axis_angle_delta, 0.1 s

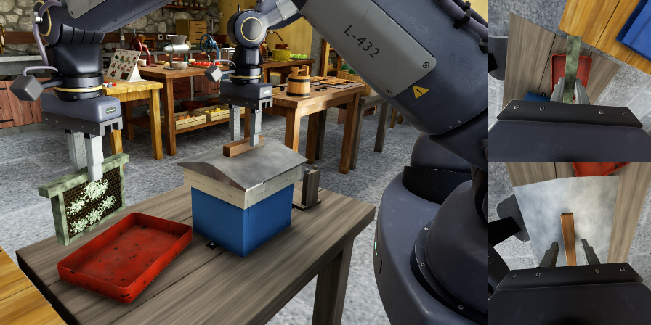R 472 -119 230, 0 0 -100, 94 -34 0, 45. L 624 178 237, 5 0 -100, 100 -2 5, 19. Base. Camera 213 568 452, 33 -87 -36, -93 -36 2

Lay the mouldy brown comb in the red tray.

right position: -0.9 -0.6 3.3; gripper: 8.5
left position: 0.7 -2.5 -2.6; rotation: -0.03 -1.00 -0.01 7.9; gripper: 0.0
base: 0.0 0.0 0.0
